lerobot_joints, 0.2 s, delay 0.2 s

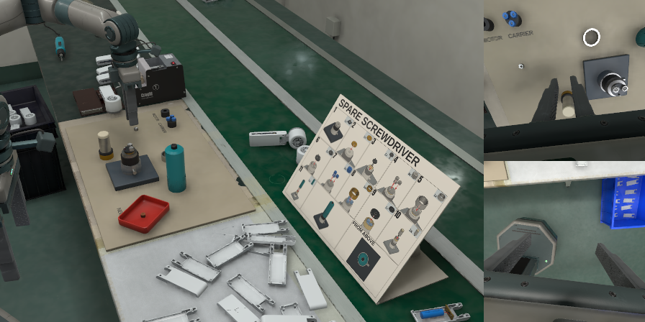R joints 100 64 -76 134 110 -103 73, 408 -309 237, 0 0 -100, 0 -100 0, 128. L joints 94 51 -93 101 92 -89 62, 611 315 117, 0 -1 -100, 22 -98 1, 24. Torso joints 599. Base. Camera 651 -1083 897, 16 81 -56, 98 -19 0
{"right_j1.pos": 100.0, "right_j2.pos": 64.1, "right_j3.pos": -75.9, "right_j4.pos": 134.5, "right_j5.pos": 109.7, "right_j6.pos": -103.1, "right_j7.pos": 73.2, "right_grip.pos": 100, "left_j1.pos": 93.6, "left_j2.pos": 51.1, "left_j3.pos": -93.1, "left_j4.pos": 100.8, "left_j5.pos": 92.3, "left_j6.pos": -88.8, "left_j7.pos": 62.1, "left_grip.pos": 19, "t1.pos": 599.2, "forward.pos": 0.0, "left.pos": 0.0, "turn_left.pos": 0.0}

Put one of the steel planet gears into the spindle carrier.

{"right_j1.pos": 100.1, "right_j2.pos": 64.1, "right_j3.pos": -75.9, "right_j4.pos": 134.4, "right_j5.pos": 109.7, "right_j6.pos": -103.2, "right_j7.pos": 73.2, "right_grip.pos": 100, "left_j1.pos": 89.8, "left_j2.pos": 59.5, "left_j3.pos": -95.6, "left_j4.pos": 95.5, "left_j5.pos": 89.4, "left_j6.pos": -84.0, "left_j7.pos": 48.5, "left_grip.pos": 19, "t1.pos": 598.8, "forward.pos": 0.1, "left.pos": -0.1, "turn_left.pos": 0.0}
